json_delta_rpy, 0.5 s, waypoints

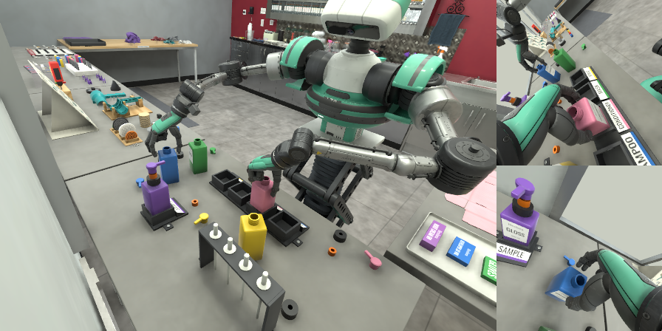R 575 -329 127, -1 1 -100, 95 -31 -1, 65, tips 15 6 124, 24 86 125, 6 86 125, -10 40 66, -21 39 60. L 434 12 113, 0 0 -100, -1 100 0, 58, tips 15 -8 125, 24 -81 125, 7 -81 125, -10 -42 56, -22 -42 51. Base. Camera 901 392 561, -61 -59 -53, -73 68 8

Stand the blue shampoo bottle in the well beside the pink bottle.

{"right": {"position": {"x": 0.0, "y": 0.5, "z": -18.6}, "rotation": {"roll": -0.1, "pitch": -0.1, "yaw": 0.0}, "grip": 0.42, "thumb": {"thumb_x": 0.0, "thumb_y": 4.6, "thumb_z": 0.0}, "index": {"index_x": 0.0, "index_y": -8.1, "index_z": 0.0}, "middle": {"middle_x": 0.5, "middle_y": -7.0, "middle_z": 0.0}, "ring": {"ring_x": 0.0, "ring_y": -0.4, "ring_z": -0.7}, "little": {"little_x": 0.3, "little_y": 0.0, "little_z": 0.3}}, "left": {"position": {"x": -0.4, "y": -0.6, "z": 51.6}, "rotation": {"roll": 0.0, "pitch": -0.1, "yaw": 0.0}, "grip": 0.77, "thumb": {"thumb_x": 0.0, "thumb_y": 6.8, "thumb_z": 0.0}, "index": {"index_x": 0.0, "index_y": -10.5, "index_z": 0.0}, "middle": {"middle_x": 0.0, "middle_y": -9.6, "middle_z": 0.0}, "ring": {"ring_x": 0.0, "ring_y": 1.8, "ring_z": 5.7}, "little": {"little_x": 1.1, "little_y": 3.5, "little_z": 6.3}}, "base": {"forward": -0.1, "left": 0.0, "turn_left": 0.0}}
